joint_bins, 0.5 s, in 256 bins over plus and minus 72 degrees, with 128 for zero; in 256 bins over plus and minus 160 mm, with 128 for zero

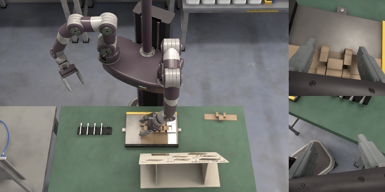R joints 65 -8 87 74 -138 -69 -157, 269 -307 116, 37 67 -64, 88 -48 0, 77. L joints 25 0 84 93 86 43 5, 316 143 37, 28 -61 -74, -90 -43 0, 77. Torso joints 756. Base. Camera 1042 543 1775, -46 -24 -86, -43 90 -2

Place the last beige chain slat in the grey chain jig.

128 128 128 128 128 128 128 208 128 116 116 145 120 129 138 208 128 128 128 128
